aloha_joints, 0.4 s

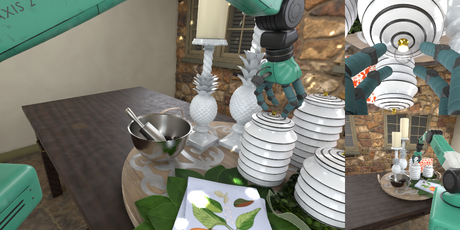R joints 59 54 53 0 51 -90, 437 -622 273, 19 -31 -93, 85 52 0, 42, tips 18 -28 146, 18 30 146, -18 23 146, -18 -23 146. Torso joints 818. Camera -94 -330 449, 93 2 -37, 4 -100 3
[1.026, 0.943, 0.931, 0.003, 0.889, -1.574, 0.33, 0.018, -0.028, 0.146, 0.018, 0.030, 0.146, -0.018, 0.023, 0.146, -0.018, -0.023, 0.146, 0.818]

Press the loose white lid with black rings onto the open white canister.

[1.026, 0.936, 0.929, 0.003, 0.898, -1.573, 0.31, 0.018, -0.028, 0.146, 0.018, 0.027, 0.146, -0.018, 0.028, 0.146, -0.018, -0.028, 0.147, 0.818]
